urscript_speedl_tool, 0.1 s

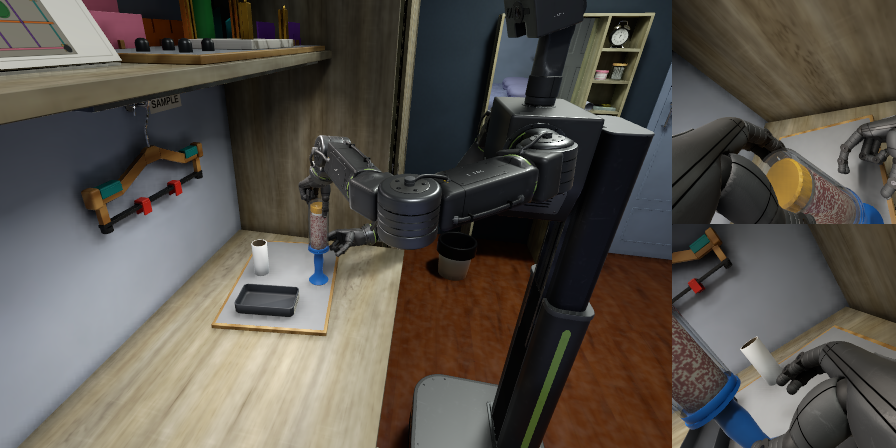R -14 548 923, -60 26 -75, -78 0 62, 52, tips 13 7 105, 20 71 106, 5 72 105, -8 34 55, -18 33 50. L -42 398 875, 0 100 0, 48 0 -88, 49, tips 13 -9 105, 20 -71 106, 5 -71 106, -8 -36 47, -18 -35 43. Base. Camera 634, 0 45 89, 100 -1 0

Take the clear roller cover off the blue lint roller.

speedl(in_tool([0.007, -0.003, 0.017, 0.00, 0.00, 0.00]), a=5) # right
rq_move(90) # right
set_thumb([0.000, 0.011, 0.000]) # right
set_index([0.000, 0.000, 0.000]) # right
set_middle([0.000, -0.016, 0.000]) # right
set_ring([0.000, 0.000, 0.000]) # right
set_little([0.000, 0.000, 0.000]) # right
speedl(in_tool([-0.001, -0.004, 0.002, 0.00, 0.00, 0.00]), a=5) # left
rq_move(145) # left
set_thumb([0.003, -0.026, -0.008]) # left
set_index([0.000, 0.000, 0.000]) # left
set_middle([0.000, 0.000, 0.000]) # left
set_ring([0.000, 0.000, 0.000]) # left
set_little([0.000, 0.000, 0.000]) # left
set_base([0.000, 0.000, 0.00])
